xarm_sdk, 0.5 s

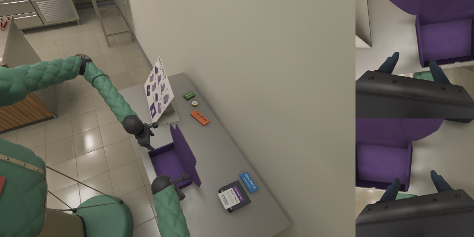R 625 -146 939, 31 5 -95, 32 -95 6, 80. L 601 151 939, 33 -6 -94, -34 -94 -6, 80. Base. Camera 528 -328 1814, 25 53 -81, 91 -41 2
right.set_servo_cartesian([624.6, -146.2, 938.7, 176.6, -18.2, 19.8])
right.set_gripper_position(618)
left.set_servo_cartesian([600.6, 151.2, 939.4, -176.5, -19.2, -20.9])
left.set_gripper_position(617)
base.move(0.0, 0.0, 0.0)

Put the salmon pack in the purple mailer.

right.set_servo_cartesian([636.0, -171.4, 960.1, 176.7, -9.0, 39.6])
left.set_servo_cartesian([621.2, 174.9, 960.6, -176.6, -9.9, -39.8])
